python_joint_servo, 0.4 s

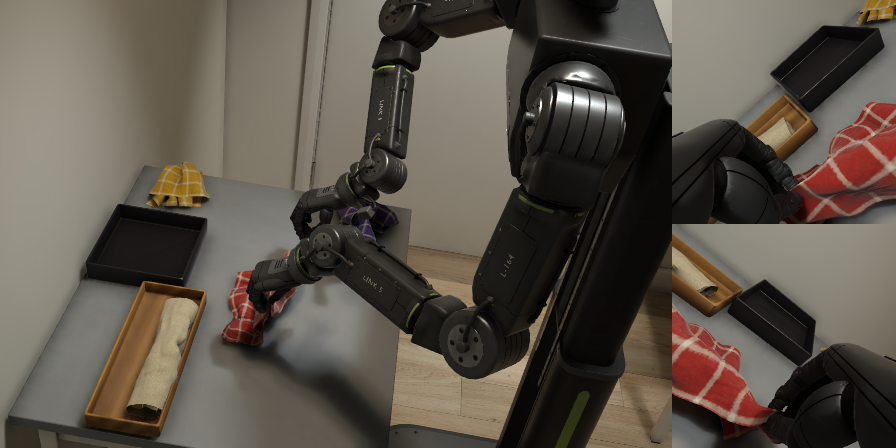R joints 56 34 -122 103 -8 -67 124, 410 -117 90, 13 7 -99, 99 -5 13, 0, tips 14 37 102, 18 48 104, 3 49 104, -11 45 102, -23 46 92. L joints 4 18 -41 96 -9 -55 48, 443 73 94, 4 -7 -100, -100 5 -5, 0, tips 13 -37 102, 17 -48 105, 4 -48 105, -11 -44 102, -23 -45 92. Torso joints 921. Base. Camera 286 1093 1111, 5 -78 -63, -98 -15 11
right.servo_j([0.983, 0.594, -2.131, 1.797, -0.145, -1.164, 2.164])
right.gripper.move(0.000)
right.move_thumb(0.014, 0.037, 0.102)
right.move_index(0.018, 0.048, 0.104)
right.move_middle(0.003, 0.049, 0.104)
right.move_ring(-0.011, 0.045, 0.102)
right.move_little(-0.023, 0.046, 0.092)
left.servo_j([0.071, 0.311, -0.714, 1.679, -0.162, -0.966, 0.836])
left.gripper.move(0.000)
left.move_thumb(0.013, -0.037, 0.102)
left.move_index(0.017, -0.048, 0.105)
left.move_middle(0.004, -0.048, 0.105)
left.move_ring(-0.011, -0.044, 0.102)
left.move_little(-0.023, -0.045, 0.092)
torso.move(0.921)
base.move(0.000, 0.000, 0.000)

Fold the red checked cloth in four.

right.servo_j([0.910, 0.592, -2.136, 1.788, -0.174, -1.169, 2.184])
right.move_thumb(0.014, 0.049, 0.096)
right.move_index(0.017, 0.040, 0.101)
right.move_middle(0.003, 0.046, 0.103)
left.servo_j([0.036, 0.314, -0.725, 1.685, -0.123, -1.014, 0.824])
left.move_thumb(0.014, -0.050, 0.096)
left.move_index(0.017, -0.038, 0.101)
left.move_middle(0.004, -0.044, 0.103)
